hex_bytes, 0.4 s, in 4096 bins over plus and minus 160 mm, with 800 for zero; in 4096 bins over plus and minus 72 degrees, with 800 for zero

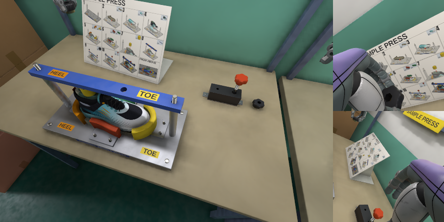R 312 175 208, -20 94 28, -54 -34 77, 55, tips 15 12 125, 21 82 126, 4 82 126, -13 82 122. L -288 179 514, 0 100 0, -13 0 -99, 33, tips 15 -20 124, 22 -68 125, 4 -69 125, -12 -61 122. Base. Head 0 54. Camera 492, 0 81 58, 100 0 0

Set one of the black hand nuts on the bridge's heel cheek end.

8008008008008008006C8800800800800800800800800800800800800800800800800800800CE88008008008008008007FF8137FE8008008007B578B889800800
